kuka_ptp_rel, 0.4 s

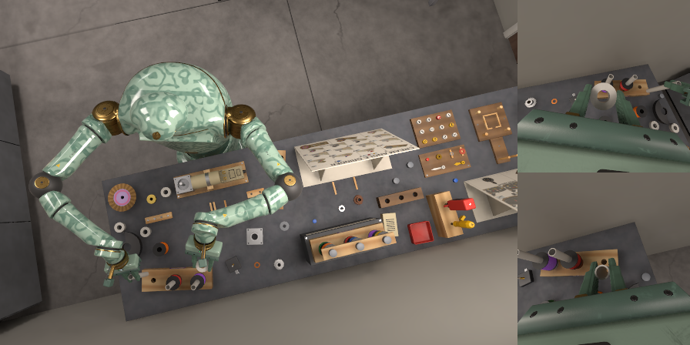R joints 123 33 -112 89 94 -60 -112, 681 -154 194, 63 14 -77, 22 -98 0, 19. L joints 124 37 -89 105 99 -89 -94, 606 125 315, 70 -14 -70, -20 -98 0, 43. Torso joints 261. Base. Camera 412 307 1405, -12 0 -99, -3 100 1

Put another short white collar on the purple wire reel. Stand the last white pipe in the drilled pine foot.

R: PTP_REL {A1 -0.27, A2 -0.24, A3 -0.07, A4 -0.42, A5 -0.28, A6 0.33, A7 -0.12}
R: GRIP(0.0)
L: PTP_REL {A1 0.26, A2 0.00, A3 0.09, A4 -0.05, A5 0.27, A6 -0.16, A7 -0.03}
L: GRIP(32.6)
SET_torso({t1 -1.6})
